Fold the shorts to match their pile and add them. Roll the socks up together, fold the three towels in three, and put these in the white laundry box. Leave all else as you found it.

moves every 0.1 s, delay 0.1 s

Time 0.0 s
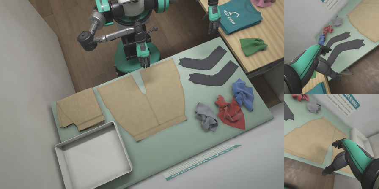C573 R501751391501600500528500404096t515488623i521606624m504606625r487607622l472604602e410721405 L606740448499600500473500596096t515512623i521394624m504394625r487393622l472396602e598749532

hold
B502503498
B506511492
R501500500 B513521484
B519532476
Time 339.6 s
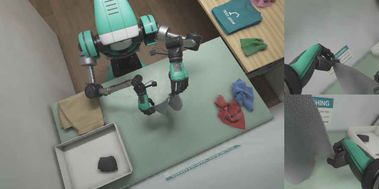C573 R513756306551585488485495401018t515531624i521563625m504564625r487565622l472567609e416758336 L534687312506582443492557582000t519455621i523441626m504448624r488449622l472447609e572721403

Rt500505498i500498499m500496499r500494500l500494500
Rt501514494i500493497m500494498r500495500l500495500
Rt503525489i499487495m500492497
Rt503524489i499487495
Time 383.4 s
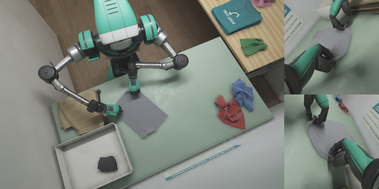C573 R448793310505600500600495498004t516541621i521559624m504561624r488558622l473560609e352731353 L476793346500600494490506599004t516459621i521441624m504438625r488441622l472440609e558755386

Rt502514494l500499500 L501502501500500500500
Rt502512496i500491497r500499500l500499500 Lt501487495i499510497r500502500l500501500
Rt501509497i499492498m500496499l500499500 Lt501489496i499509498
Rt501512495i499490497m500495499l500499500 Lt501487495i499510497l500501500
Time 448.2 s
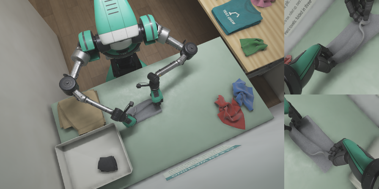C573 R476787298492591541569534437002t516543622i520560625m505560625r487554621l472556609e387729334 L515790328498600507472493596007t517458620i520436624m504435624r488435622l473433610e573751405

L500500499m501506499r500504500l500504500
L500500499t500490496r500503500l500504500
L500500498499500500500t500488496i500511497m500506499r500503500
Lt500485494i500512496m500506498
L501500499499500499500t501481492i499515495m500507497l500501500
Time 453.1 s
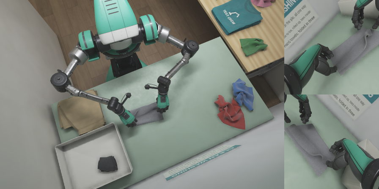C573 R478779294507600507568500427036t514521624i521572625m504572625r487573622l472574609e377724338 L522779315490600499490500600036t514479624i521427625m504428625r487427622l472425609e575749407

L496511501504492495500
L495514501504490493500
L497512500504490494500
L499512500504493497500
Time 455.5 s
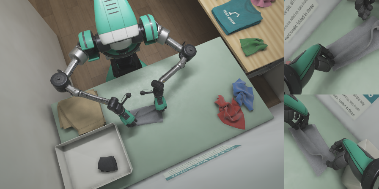C573 R478779294507600507568500427036t514521624i521572625m504572625r487573622l472574609e377724338 L521789314499600503475496597000t515457621i520441625m504442624r488444622l472442610e571752401

L500499500r500502500l500502500
Lt503475487m500508497
L500498500i499518493m501508497r500501500l500501500
L500492499502500500500r500501500l500501500
L500486498503500501500t504474487m501509497r500501500l500502500
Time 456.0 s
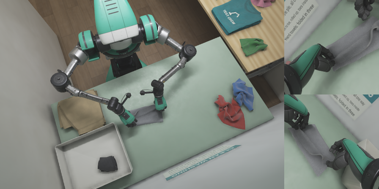C573 R478779294507600507568500427036t514521624i521572625m504572625r487573622l472574609e377724338 L521789314499600503475496597000t516457621i521442625m504443624r488446622l472444610e571752401

L501484497504500501500i499519492m500509496r500501500
L502488496505500501500r500501500e497491492
L502491494505500502500t503473486m500509496r500502500
L502494491506500504500l500501500
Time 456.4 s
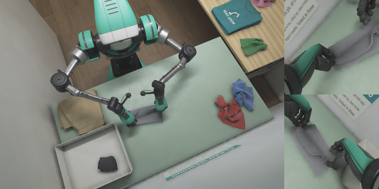C573 R478779294507600507568500427036t514521624i521572625m504572625r487573622l472574609e377724338 L521783313498600509475491596000t518457622i524442625m504445624r488447622l472446610e570749398

L503496489506499505500i495519492
L504497488506499505500m501507497
L504501488506499505500t501473485i495520492
L503506489505500505500m501507497
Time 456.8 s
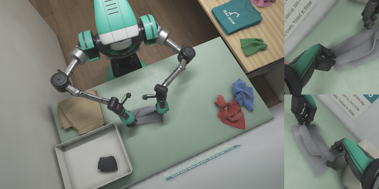C573 R478779294507600507568500427036t514521624i521572625m504572625r487573622l472574609e377724338 L522782310492598516475482595000t518456622i524442625m504446624r488449622l472447610e568748394

L503512490505499505500t502472485l500501500
L503515490505499505500m500507497r500501500
L502511494m500508497
L501504498501500501500i496521491
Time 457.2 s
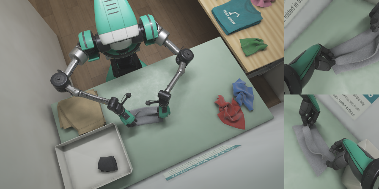C573 R478779294507600507568500427036t514521624i521572625m504572625r487573622l472574609e377724338 L523785306485596524476473593000t518457623i524443626m504446624r488449622l472447610e565749391

Lt502471484r500501500
Ll500501500
hold
L500500500
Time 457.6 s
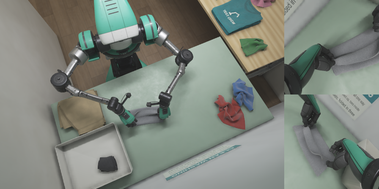C573 R478779294507600507568500427036t514521624i521572625m504572625r487573622l472574609e377724338 L523787305483595526476471593000t516457623i522443626m503447624r488451622l472449610e564750390

hold
Rt501506500i500495500m500495500r500495500l500495500 L500500500t503474487i498519492m501506497r500499500l500499500
L500500499498501499500t501489495i499508496m501498499r500493500l499493500
R500500501i500495500m500495500r500495500 L500500498497502499500t499508501i499496499m501490501r500491500l499488500
R500500502499499500500t500508498i500496499m500498499l500498500 L500501498497502498500t498515501i499493499m501488501r500487500l500487500
R500499503t500501500i500499500m500499500 L501500499497502498500t498517502i499493500m500490501r500489500
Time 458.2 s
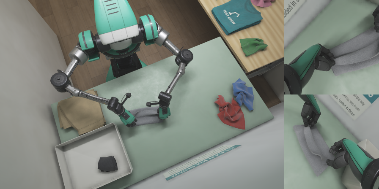C573 R478779294507600507568500427026t515527624i521567625m504567625r487568622l472570609e377724338 L523787304484596524477473594001t516458623i522441625m504443624r488445622l471442610e564750391

R500499504 L500500500497502499500t499511501m500495500l501494500
R500499504500500501500 L499500500497502499500t500503500i500498500m500499500
R500500504 L499500500497502499500
R500500507498499501500t500501500i500498500m500499500r500496500l500496500 L499496501495505497500t500499500i500501500
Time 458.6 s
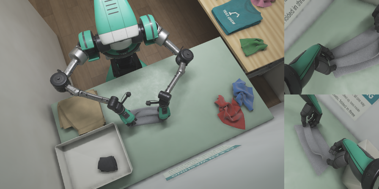C573 R478779295507600506569500427023t515528624i521566625m504566625r487567622l472569609e376724338 L524787303487597520479477595024t515473624i521434625m504434625r487434622l472432610e565750392

R501501511496498501500t501508498i500496499m500498499 L498489503492509495500
R502501514494497501500t500502500i500498500m500498500r500498500l500498500 L495484505490513494500
R503502516494497502500t500506499i500497500m500498500r500499500l500499500e498494502 L494482507490514494500t500499500
R503503516495498502500t501512496i499493498m500496499r500499500l500498500 L492486510492516496500t500495500i500504500m500504500r500504500l500504500
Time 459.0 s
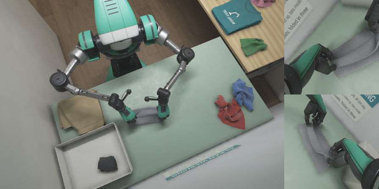C573 R478780299505600501570497429016t516532623i521563625m504565625r487563622l472565609e375724339 L523784304495599511490488599023t515472624i521435625m504434625r487434622l472432610e567750394

R503502515t500499500i499500500m500499500 L488493514493517498500t501492498i500504499m500502499
R503503513t500506498i500496499m500497499 L484501518495518500500t500499500i500502500m500501500r500502500
R502503511t499493503i501502502m500499501 L481503521496519501500t500496499i500502499m500501500r500501500e510502516
R502503510t500503500i500498500m500499500 L481503521496519501500t501486496i500508498m500504499
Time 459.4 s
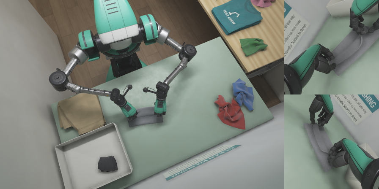C573 R479781305503600496572495430009t516537622i521560624m504562625r487562622l472564609e375722339 L518781309500600501513499599014t515467623i521438625m504437624r487437622l472436610e571750400

R501503508t499495502i500502501m500500501 L483504519496518502500t500501500i501500500m500499500
R501506506 L489506513497514502500t501493498i500504499m500502499
R500511504 L495511507498508501500t499508503i500496502m500500501
R499514502 L498515503t500499500i499500500m500501500
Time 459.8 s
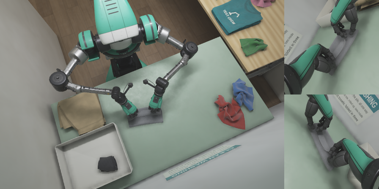C573 R480783308503600497572495430011t515534624i521560625m504561625r487562621l472563609e375723339 L512783316498600496537505593007t515462622i521441624m504438624r488438622l472436610e574751406

R499514501t500499500 L499515501t501491497i500505498m500502499
R500511499 L500511499t500504501i500498500m500500501
R501505496 L501505496
R502501491e503498499 L501501491i500495502m500499501
